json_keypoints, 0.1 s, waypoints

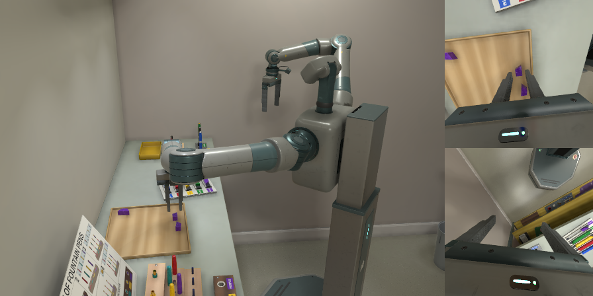R 470 -358 304, 0 0 -100, 0 100 0, 128. L 486 417 59, 0 0 -100, -70 -71 0, 36. Base. Camera -452 1459 886, 52 -77 -38, -83 -56 0
{"right": {"points": [469.8, -358.0, 424.2, 469.6, -431.9, 304.1, 469.5, -283.9, 304.2]}, "left": {"points": [485.7, 417.3, 179.4, 466.2, 397.3, 59.4, 505.4, 437.2, 59.4]}, "base": [0.0, 0.0, 0.000]}

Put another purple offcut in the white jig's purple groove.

{"right": {"points": [469.8, -358.7, 423.9, 469.6, -432.6, 303.8, 469.6, -284.6, 304.0]}, "left": {"points": [486.7, 416.0, 164.5, 467.3, 396.3, 44.4, 506.7, 436.0, 44.5]}, "base": [0.2, -0.3, -0.001]}
